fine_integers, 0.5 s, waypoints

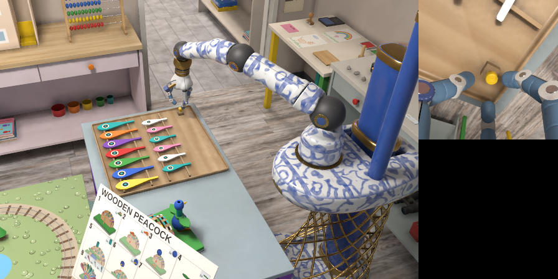R 366 -578 71, 3 -7 -100, 1 -100 7, 36, tips 0 -26 147, 22 13 147, -23 13 147. Base. Camera 836 960 1140, -29 -73 -62, -94 35 2
36578,-57757,7141,30684,170,443,3641,0,-2615,14665,2245,1305,14703,-2298,1319,14656,0,0,0

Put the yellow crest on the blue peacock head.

36331,-58391,7046,30632,80,677,3608,0,-2538,14661,2214,1307,14699,-2311,1317,14651,0,1,0
